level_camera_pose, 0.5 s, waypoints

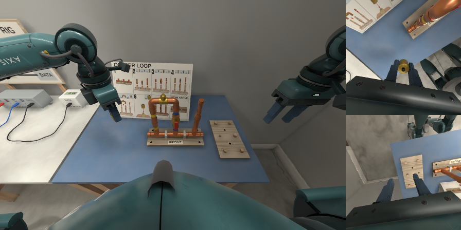R 326 266 240, -2 100 -1, -100 -2 -5, 52. L -192 277 266, -1 100 0, 65 1 -76, 26. Base. Head -4 46. Camera 501, 0 72 69, 100 0 0
R582566310498600499400498495052 L452569317499600500565501424026 B500500500 E500500

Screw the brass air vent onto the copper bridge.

L487543328499600500589501454000
